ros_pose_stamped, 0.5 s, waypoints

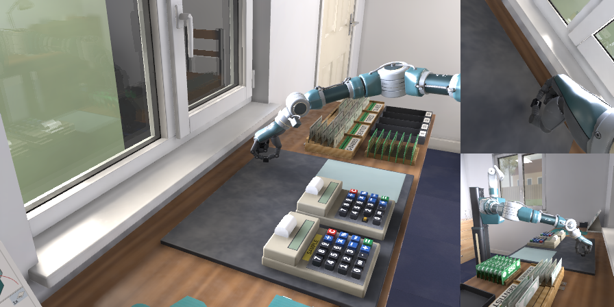R 719 -333 788, 0 0 -100, 99 13 0, 7, tips 18 30 107, 18 61 108, 7 44 68, -10 40 61, -21 39 55. Base. Camera 656 982 1413, 13 -90 -42, -99 -13 -1
pose: {position: {x: 0.7189, y: -0.3334, z: 0.7880}, orientation: {x: 0.659, y: 0.752, z: 0.000, w: 0.003}}
gripper: {position: 0.0068}
thumb: {thumb_x: 0.0179, thumb_y: 0.0304, thumb_z: 0.1073}
index: {index_x: 0.0179, index_y: 0.0608, index_z: 0.1084}
middle: {middle_x: 0.0067, middle_y: 0.0436, middle_z: 0.0683}
ring: {ring_x: -0.0096, ring_y: 0.0400, ring_z: 0.0608}
little: {little_x: -0.0212, little_y: 0.0395, little_z: 0.0547}
base: {forward: 0.0000, left: 0.0000, turn_left: 0.000}

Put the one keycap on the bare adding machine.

pose: {position: {x: 0.6456, y: -0.2388, z: 0.8339}, orientation: {x: 0.706, y: 0.708, z: -0.001, w: 0.003}}
gripper: {position: 0.0000}
thumb: {thumb_x: 0.0178, thumb_y: 0.0360, thumb_z: 0.1043}
index: {index_x: 0.0189, index_y: 0.0535, index_z: 0.1049}
middle: {middle_x: 0.0067, middle_y: 0.0442, middle_z: 0.0635}
ring: {ring_x: -0.0100, ring_y: 0.0414, ring_z: 0.0567}
little: {little_x: -0.0214, little_y: 0.0415, little_z: 0.0515}
base: {forward: 0.0000, left: 0.0001, turn_left: 0.000}
